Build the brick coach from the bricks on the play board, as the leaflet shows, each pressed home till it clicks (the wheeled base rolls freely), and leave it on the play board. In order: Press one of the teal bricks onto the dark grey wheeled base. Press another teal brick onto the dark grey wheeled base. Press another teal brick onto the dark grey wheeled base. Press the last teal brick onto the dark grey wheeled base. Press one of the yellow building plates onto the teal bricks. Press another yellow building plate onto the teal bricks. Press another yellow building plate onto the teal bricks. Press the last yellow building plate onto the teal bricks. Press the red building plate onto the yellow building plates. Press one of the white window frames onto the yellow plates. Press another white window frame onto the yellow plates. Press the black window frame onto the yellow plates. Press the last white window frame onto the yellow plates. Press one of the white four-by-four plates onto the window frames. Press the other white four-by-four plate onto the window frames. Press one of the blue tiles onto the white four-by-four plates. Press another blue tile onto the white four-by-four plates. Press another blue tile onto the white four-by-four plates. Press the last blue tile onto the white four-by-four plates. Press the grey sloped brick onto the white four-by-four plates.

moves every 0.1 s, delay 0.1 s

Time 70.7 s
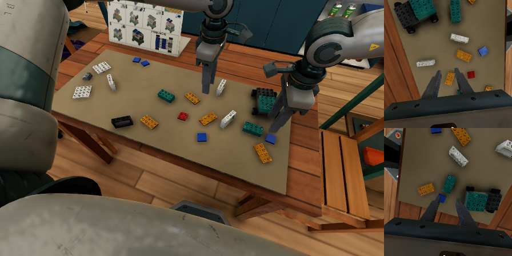C557 R560613326501600500531500595050e626507290 L507603361501600500457500410043e423525354

R474515504501514501500 L424515513500510501500
R488508501 L425527513500509501500e434521482
L430535512500509501500e440524481
L443533510500507500500e454521483
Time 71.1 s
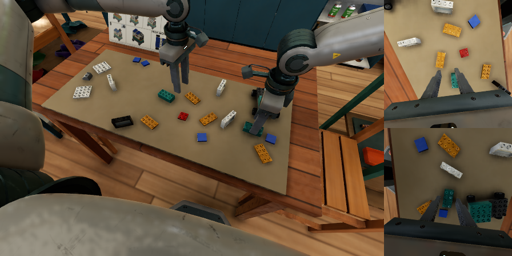C557 R553617328500600500543500591050e620508296 L483610366500600500448500415043e401531349

L459526506500505500500
L476515503
hold
hold
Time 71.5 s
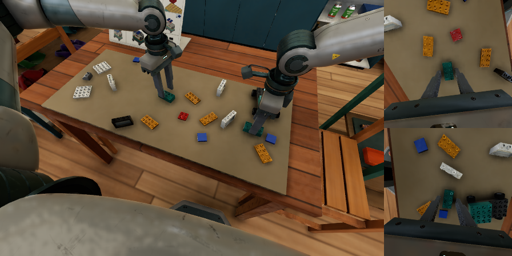C557 R553617328500600500542500591050e621508296 L473617368501600500444500417043e392535345

hold
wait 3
L502499499
hold
hold
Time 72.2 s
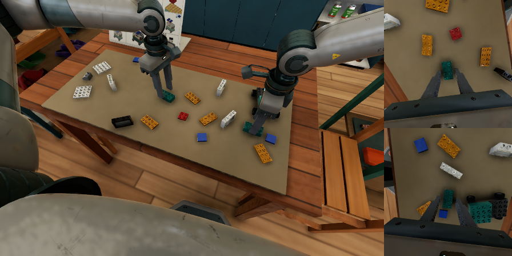C557 R553617328500600500542500591050e621508296 L473617368500600500444500417043e392535345

hold
hold
R500509499
R500517499
R501519499
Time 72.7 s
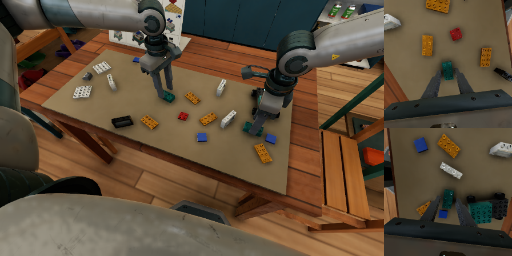C557 R553619328500600500542500591050e620510297 L473617368500600500444500417043e392535346

R501513499 L501499499
R501505499500500500500
R500501499500500500460
R500500499500500500460
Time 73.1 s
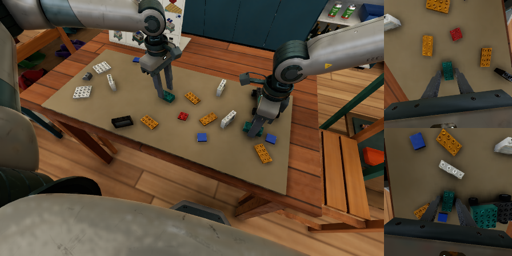C557 R553622328500600500542500591031e620512298 L473617368500600500444500417043e392535345

R500500499500500500469
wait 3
R500499499
R500493499
R501484499
R502467501500502500500e502480489
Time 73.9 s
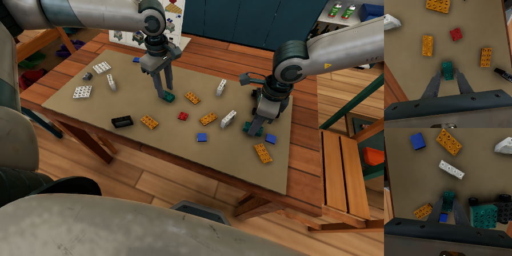C557 R553622328500600500542500591030e620512298 L473617368500600500444500417043e392535345

R504452504500505500500e502473484
R510444516500517500500e503470481
R518446528500530500500e503474482
R527459544500546500500e500483489 L500499499
